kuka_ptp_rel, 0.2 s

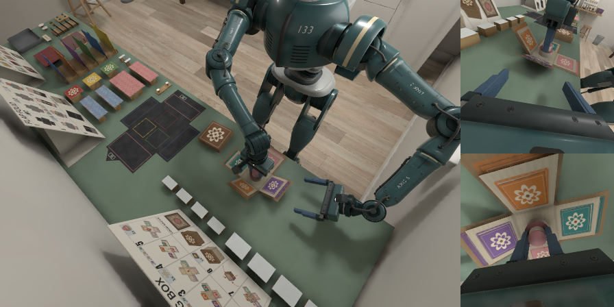R joints 86 -18 -105 51 -84 77 -113, 461 150 857, 0 0 -100, 3 -100 0, 32. L joints 54 78 -85 84 -14 58 -114, 431 331 872, 27 -88 -38, -96 -29 0, 110. Torso joints 383. Base. Camera 753 365 1643, -32 -38 -87, -67 74 -8

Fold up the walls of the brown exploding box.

R: PTP_REL {A1 -0.46, A2 0.24, A3 -0.16, A4 0.11, A5 -0.16, A6 -0.52, A7 -0.10}
R: GRIP(27.0)
L: PTP_REL {A1 0.02, A2 -0.06, A3 0.00, A4 -0.09, A5 -0.02, A6 0.04, A7 0.05}
